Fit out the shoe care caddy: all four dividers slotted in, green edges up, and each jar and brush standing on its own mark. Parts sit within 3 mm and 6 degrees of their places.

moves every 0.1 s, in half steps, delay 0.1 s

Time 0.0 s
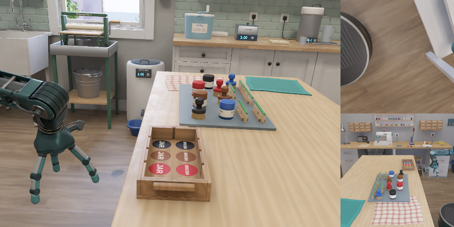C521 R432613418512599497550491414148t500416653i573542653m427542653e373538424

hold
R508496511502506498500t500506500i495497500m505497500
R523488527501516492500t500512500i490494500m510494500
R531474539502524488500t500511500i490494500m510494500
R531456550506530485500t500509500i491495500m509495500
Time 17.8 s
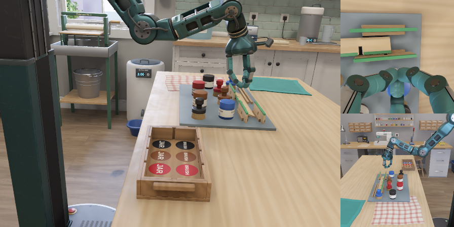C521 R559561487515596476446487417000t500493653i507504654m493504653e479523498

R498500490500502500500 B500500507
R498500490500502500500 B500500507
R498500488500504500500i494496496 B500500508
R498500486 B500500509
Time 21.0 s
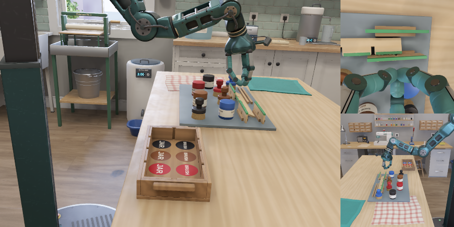C521 R560561492516596476448488415000t500492652i507504653m493504652e479522504

R494500450500510500500 B500500525
R493500449500510500500i496498497 B500500525
R494500449500510500500 B500500525
R493498448500510500500 B500500525
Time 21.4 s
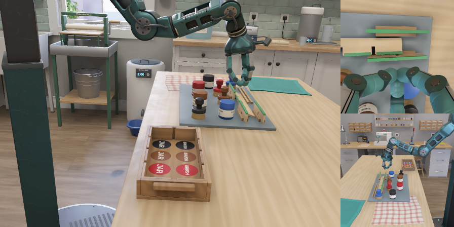C521 R560562493516596477449488415000t500492652i507504653m493504652e479521505

R494498448500510500500 B500500526
R493500447499510502500 B500500526
R493500446497510501500 B500500525
R494500446498510499500 B500500525
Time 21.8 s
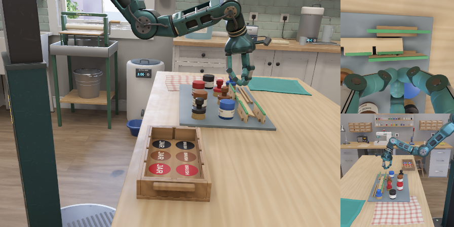C521 R560561493515596477449488415000t500492652i507504653m493504652e480520506

R495500446500510500500 B500500526
R493500446500510500500 B500500526
R493500448500510500500i495497498 B500500526
R492500447500510500500 B500500526
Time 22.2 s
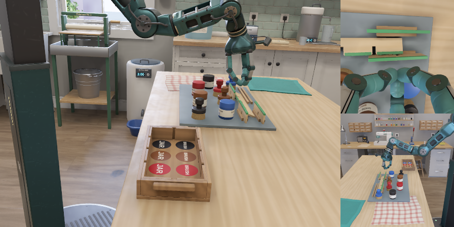C521 R560561493516596476449487415000t500492652i507504653m493504652e480519506

R495498445500510500500 B500500526
R495500446500510500500 B500500525
R494500445500512500500t500504498 B500500525
R492500445500512500500 B500500525
